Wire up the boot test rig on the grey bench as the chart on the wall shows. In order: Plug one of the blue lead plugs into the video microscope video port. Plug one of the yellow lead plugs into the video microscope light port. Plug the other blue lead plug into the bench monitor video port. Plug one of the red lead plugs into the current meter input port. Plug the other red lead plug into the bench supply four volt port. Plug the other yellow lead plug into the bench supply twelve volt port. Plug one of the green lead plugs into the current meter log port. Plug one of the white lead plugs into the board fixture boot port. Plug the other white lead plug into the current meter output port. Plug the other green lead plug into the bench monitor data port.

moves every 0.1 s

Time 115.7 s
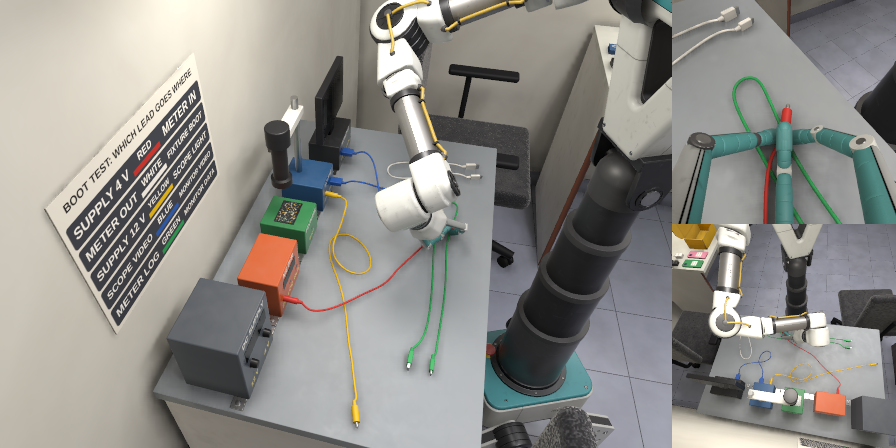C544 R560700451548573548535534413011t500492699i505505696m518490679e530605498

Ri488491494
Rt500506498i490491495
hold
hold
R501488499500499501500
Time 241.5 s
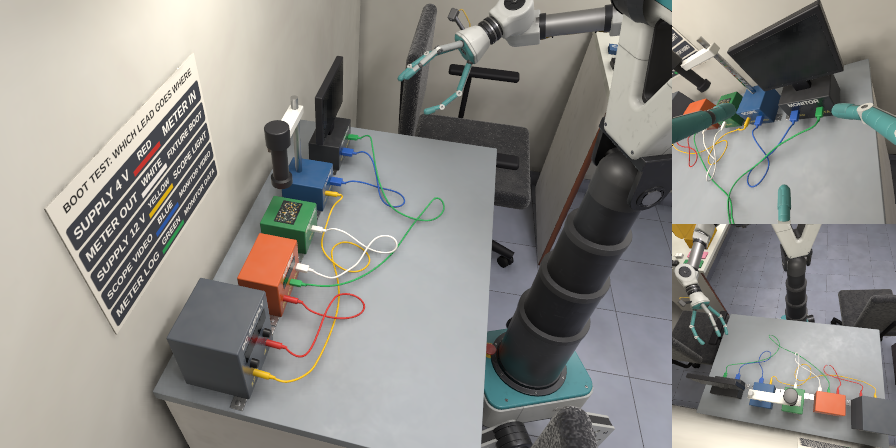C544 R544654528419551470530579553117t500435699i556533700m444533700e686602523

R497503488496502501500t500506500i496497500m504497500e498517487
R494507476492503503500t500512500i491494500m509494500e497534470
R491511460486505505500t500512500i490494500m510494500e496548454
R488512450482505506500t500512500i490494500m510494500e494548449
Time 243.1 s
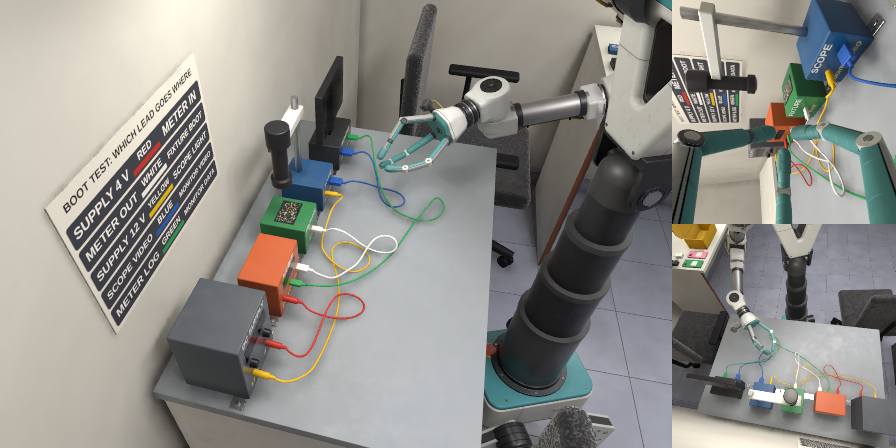C544 R522666468417527452544586473020t500482698i513508698m486508697e673633501

R467509443491489480500t500494502i507504502m494504502e428508584
R467508443496487479500i507504502e418513567
R467507444501486479500e413521542
R468507445505486480500
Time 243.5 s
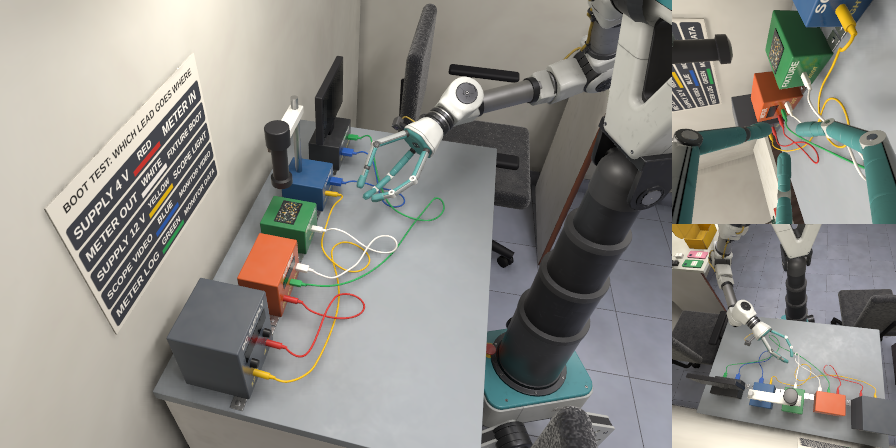C544 R513670449432541439565573476032t500478700i519511699m481511699e649637523

R469507446510485482500
R470506446513485484500
R472505445517485487500
R473504444519485491500
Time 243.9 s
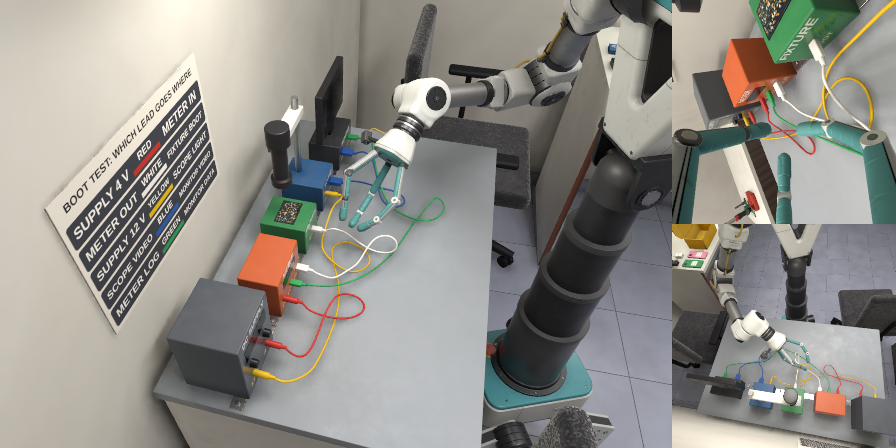C544 R504674431450559437578562497032t500478700i519511699m481512699e620646522

R476503442521486495500
R478502440522487499500
R481501438522489503500
R484501438522490507500e442505450
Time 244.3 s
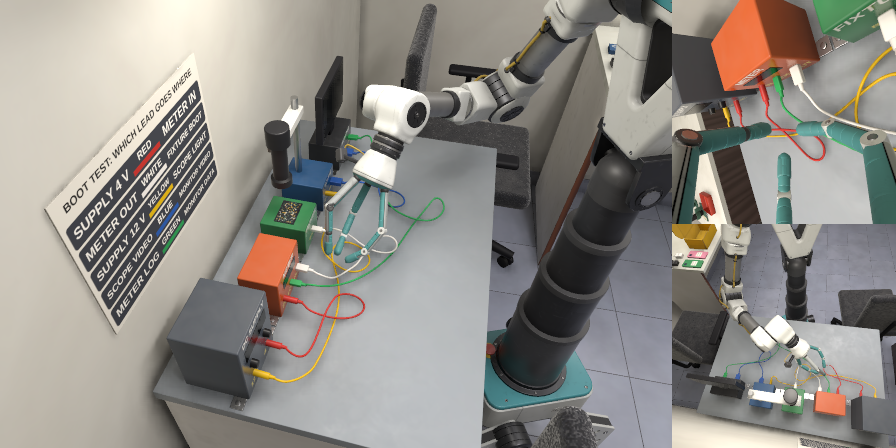C544 R498676413459574446577559523032t500478700i519511699m481512699e593650510

R487501438522493511500
R489501440521495513500
R491500447518498513500e466497460
R493498454514500512500e447480486
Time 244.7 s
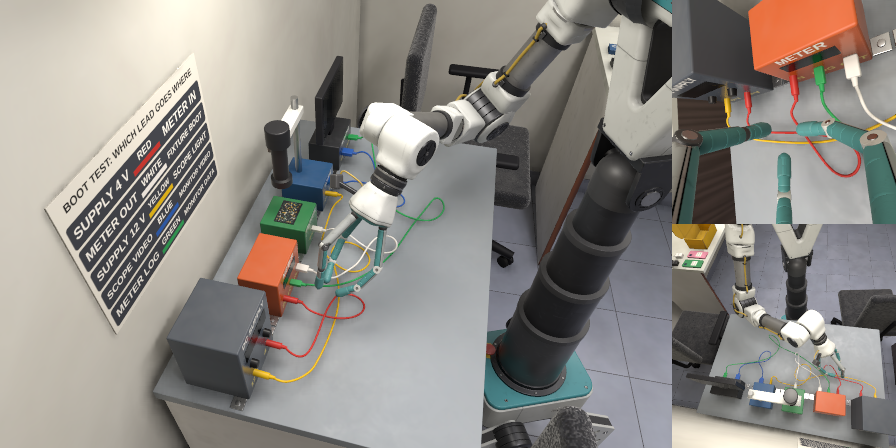C544 R493677396452578461568562540032t500478700i519511699m481512699e580651494

R495498461511501511500e421457509
R495501466510501510500e400435515
R494505471509502510500e396420505
R492507474509503509500e406416485
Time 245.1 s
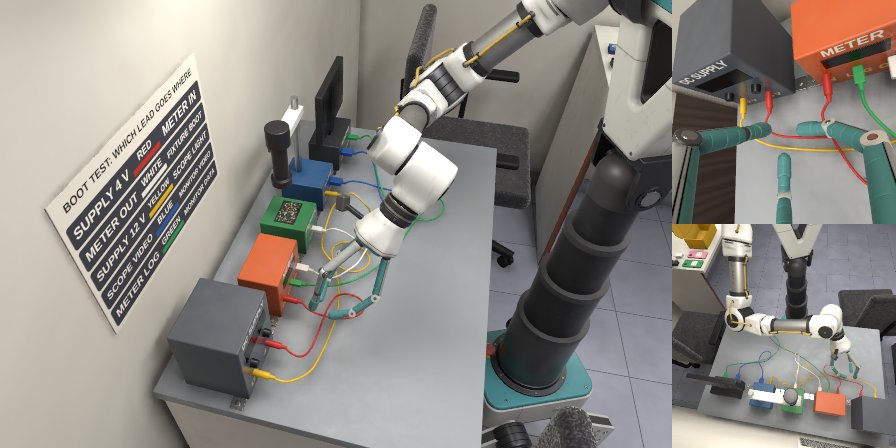C544 R490677384442575470560565546032t500478700i519511699m481512699e552635494

R492508475509503510500e422421467
R486511474511505511500e436424447
R477516475512506514500e450430430
R469519481511507514500e466444430
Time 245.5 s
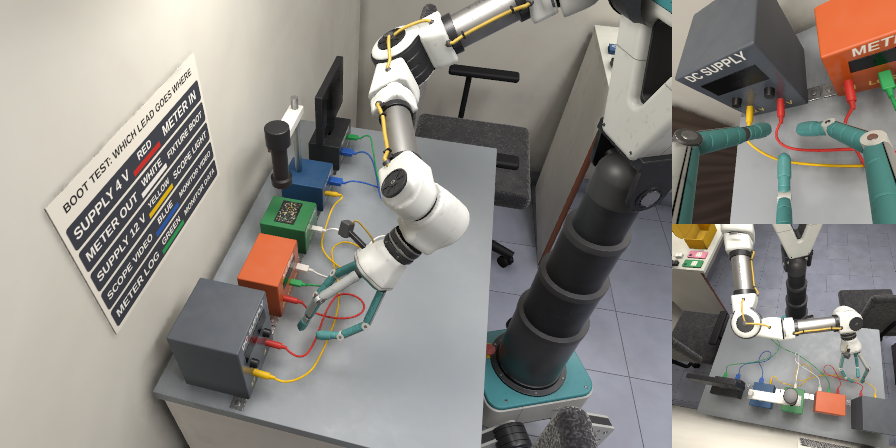C544 R485681377431570482554567550032t500478700i519511699m481512699e530610480

R467520488509506511500e482463444
R474515495506504507500e493481465
Re498491483
hold
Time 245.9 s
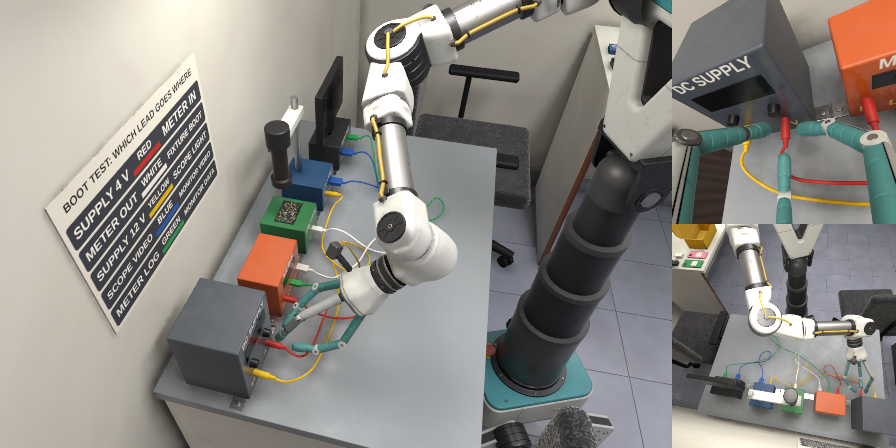C544 R476685376424564489551568552032t500478700i519511699m481512699e525601465

hold
hold
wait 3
R503499499
R504499499
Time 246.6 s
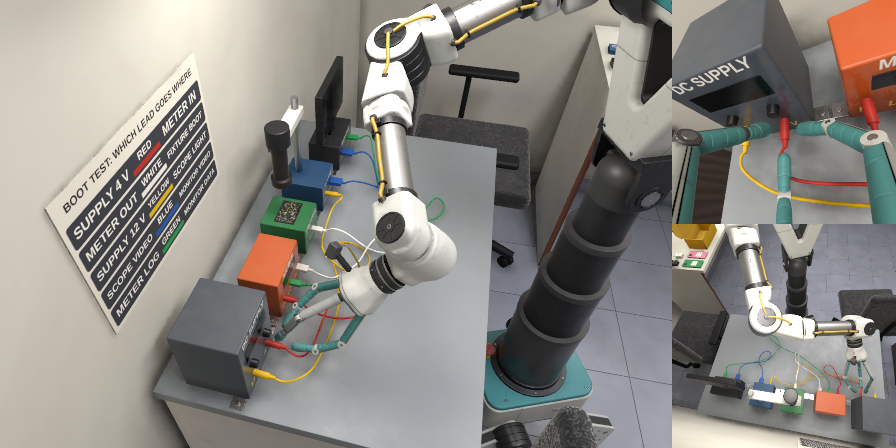C544 R476686376424565489551568552032t500478700i519511699m481512699e525601465

hold
hold
hold
Rt500503500i498499500m506496501
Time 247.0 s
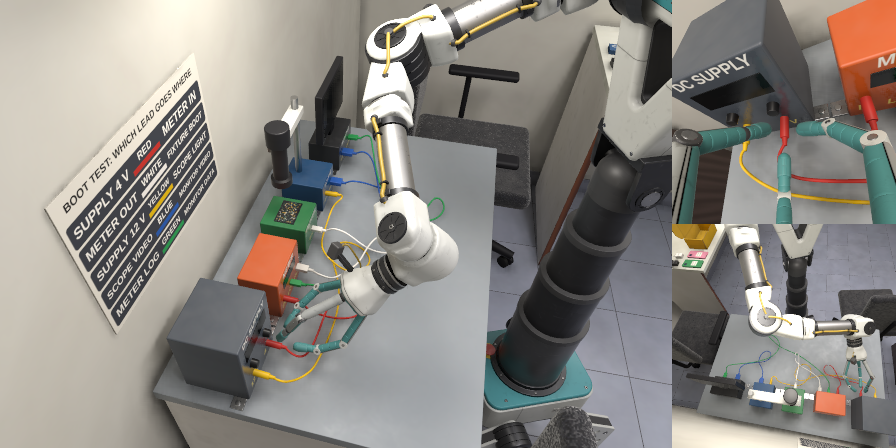C544 R477686376424565489551568552032t500478700i519511699m481512699e525601465

Rm513492495
Rt500502500m514492495
Rm513492495
Rm513492494
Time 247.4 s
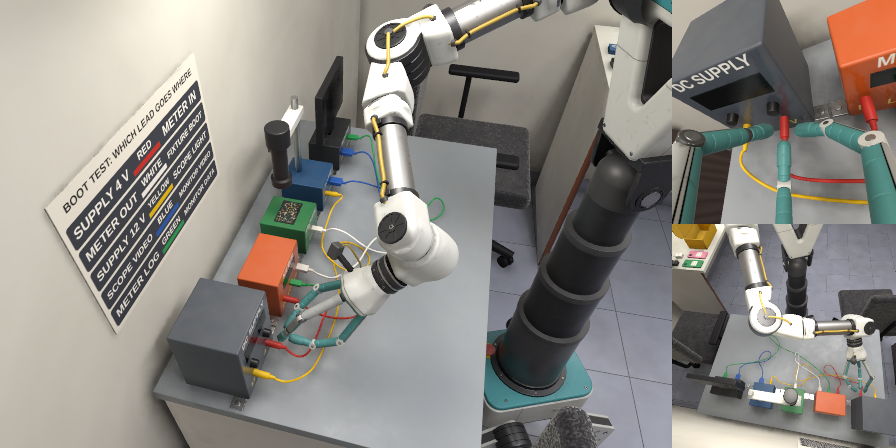C544 R477686376424565489551568552016t500480700i518510699m497502694e525601465

Rm513493493
Rm513493493
Rm511494493
Rm508495493
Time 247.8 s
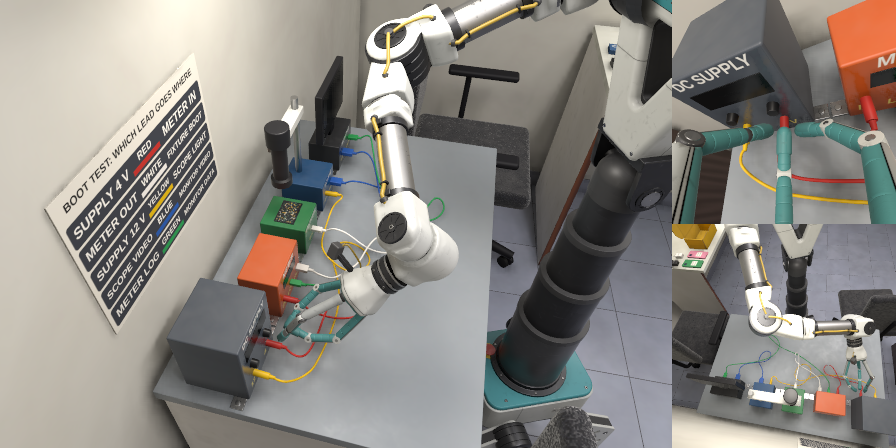C544 R477686375424565489551568552024t500480700i518510699m513493685e525601465

Rm505497495
Rm504498495
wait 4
R501499500
hold
hold
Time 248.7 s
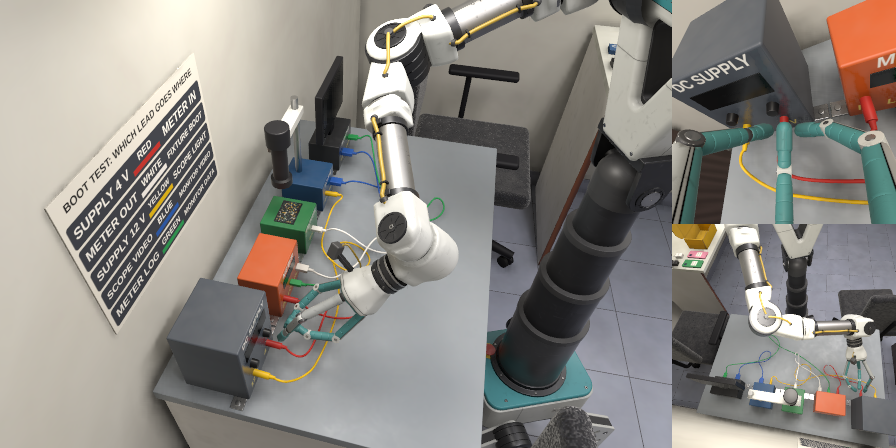C544 R477686376424565489551568552028t500480700i518510699m518490679e525601465

R499504498500500501500e500499496
R498508496e500498491
R497512494500500502500e501498487
R497513493e501498485
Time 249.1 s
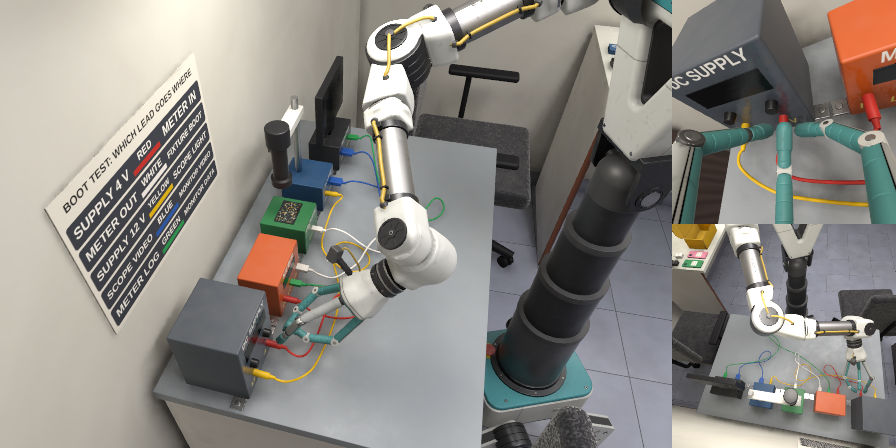C544 R476688375424564489550569552028t500480700i518510699m518490679e525600463

R497513494501500502500e502499485
R498512494e502499486
R499508496e501498491
R500504497
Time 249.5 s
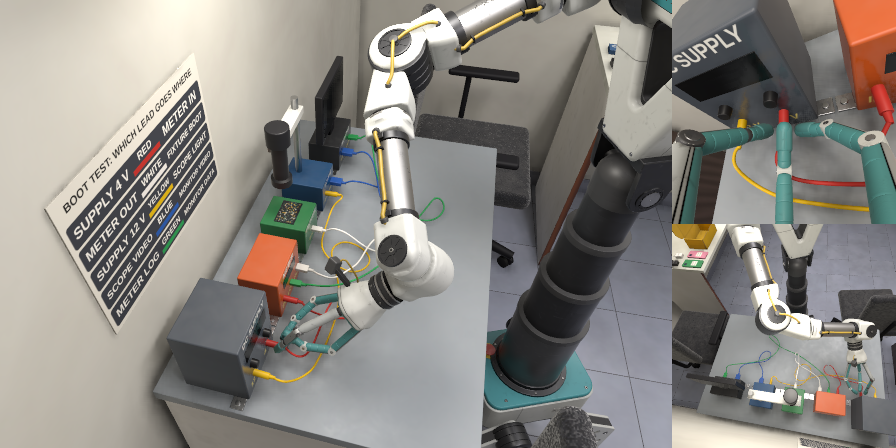C544 R475692373423563490549569553028t500480700i518510699m518490679e526600458

hold
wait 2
R502499499
Re499495497
hold
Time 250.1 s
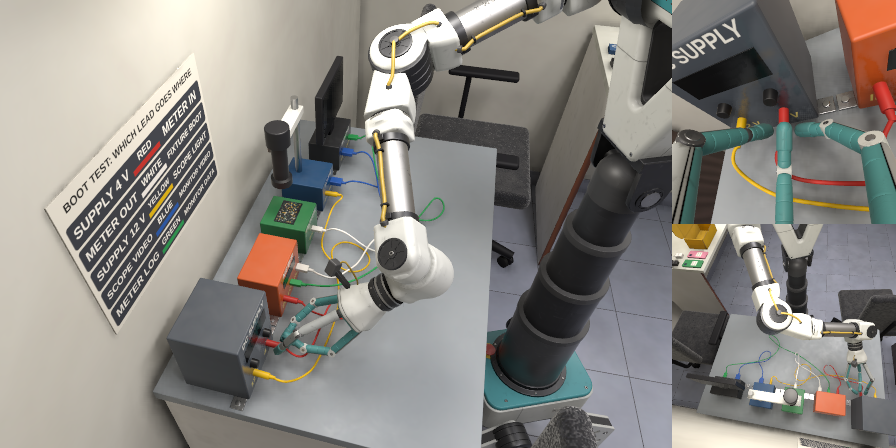C544 R475692373423563490549569553028t500480700i518510699m518490679e526600457

hold
R502499499
hold
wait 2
Rt500507501i493496501
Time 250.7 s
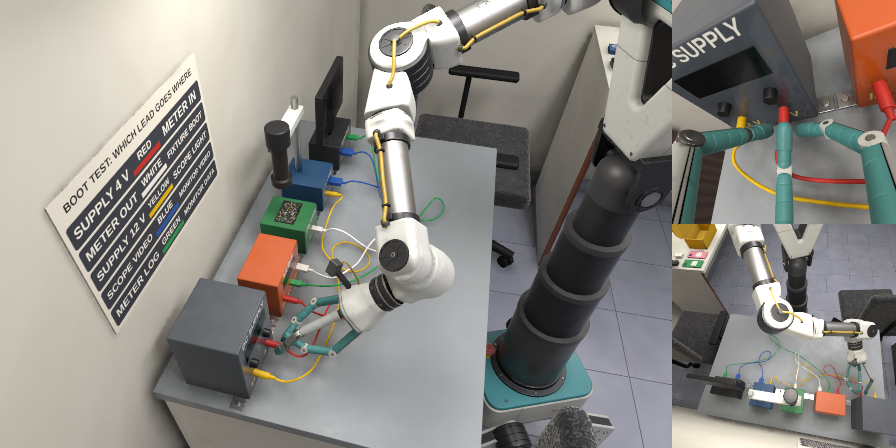C544 R475692373423563490549569553027t500480700i517510699m518490679e526599456

Rt500512498i486492495
Rt500513497i486492495
Rt500514496i486492494
Rt500513496i487492494
